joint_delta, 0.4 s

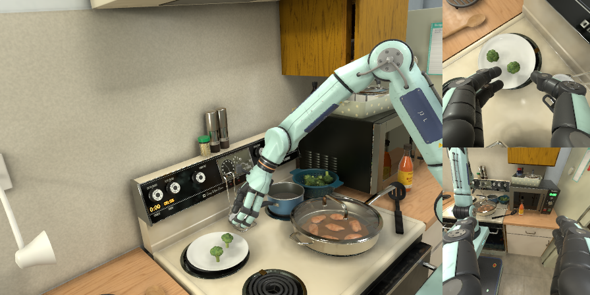R joints 2 4 1 99 17 104 -44, 459 -92 459, -7 94 -35, 100 7 -1, 152, tips 0 -92 177, 15 90 178, -15 90 178. L joints 98 5 -19 111 164 -23 -31, -246 745 128, -45 30 -84, 54 84 1, 56, tips 0 40 177, 15 -38 178, -15 -38 178. Torso joints 531. Camera -840 7 688, 57 76 -33, 77 -62 -10

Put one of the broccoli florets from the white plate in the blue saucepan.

R500499500501501498501500 L562517562479499478525499t500500500i500501500m500501500
